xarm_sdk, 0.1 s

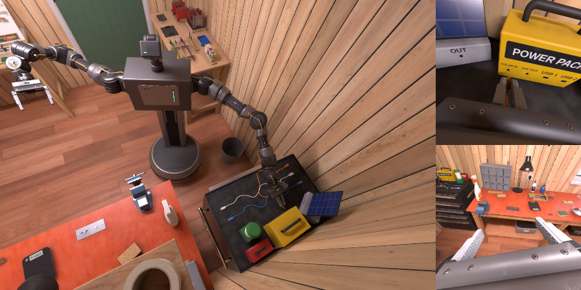R 261 -576 368, 81 38 -44, 53 -80 27, 110. L 721 711 44, 74 41 -54, 47 -88 -3, 11. Base. Camera 973 197 1280, -46 11 -88, 6 99 9
right.set_servo_cartesian([261.2, -576.3, 368.4, 148.2, -58.9, 61.2])
right.set_gripper_position(850)
left.set_servo_cartesian([721.4, 710.6, 43.7, -176.5, -57.1, 24.8])
left.set_gripper_position(84)
base.move(0.0, 0.0, 0.0)

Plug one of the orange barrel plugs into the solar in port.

right.set_servo_cartesian([260.9, -576.3, 368.5, 148.2, -58.9, 61.3])
left.set_servo_cartesian([722.7, 710.0, 43.0, -176.5, -57.1, 24.7])
left.set_gripper_position(1)
